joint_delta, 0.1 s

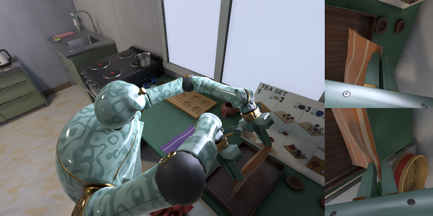R joints 150 3 -122 101 -117 105 -171, 567 -88 942, 46 -49 -74, 51 -54 67, 10. L joints 114 28 -86 79 109 -64 112, 719 57 941, 45 -50 -74, 51 -53 67, 3. Torso joints 151. Base. Camera 392 -385 1519, -13 76 -64, 99 7 -12

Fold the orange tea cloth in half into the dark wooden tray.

R494510484499488487499496 L491474504466493511486497 B500500500
